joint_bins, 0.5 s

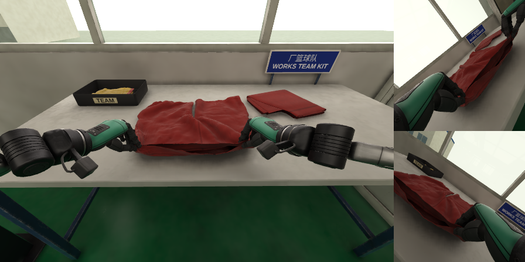R joints 112 70 -102 128 -145 42 -109, 574 -146 871, 37 21 -91, 88 24 41, 0, tips 16 43 125, 22 55 127, 5 51 127, -13 47 122, -28 49 109. L joints 49 75 -35 129 50 -36 32, 560 184 872, 40 -22 -89, -79 41 -46, 0, tips 15 -42 124, 22 -53 127, 2 -47 125, -12 -47 122, -28 -49 109. Torso joints 130. Base. Head 0 20. Camera 220 0 1177, 81 0 -59, 0 -100 0

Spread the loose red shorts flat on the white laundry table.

118 138 125 145 113 134 136 0 128 128 128 128 128 128 128 128 128 128 128 128 128 128 128 107 147 130 145 106 140 154 0 128 128 128 128 128 128 128 128 128 128 128 128 128 128 128 128 128 128 128 128 128
